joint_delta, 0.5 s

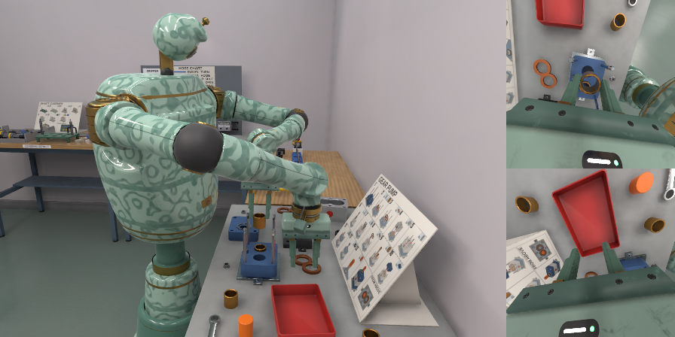R joints 92 24 -113 86 -111 79 -69, 482 -123 154, 0 0 -100, -95 -32 0, 42. L joints 79 28 -97 127 91 -87 53, 308 24 191, 7 -25 -97, -96 -28 0, 37. Torso joints 467. Base. Camera 657 -895 621, -36 89 -28, 93 37 0

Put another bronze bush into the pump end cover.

L390486461419357559451463 B500500500
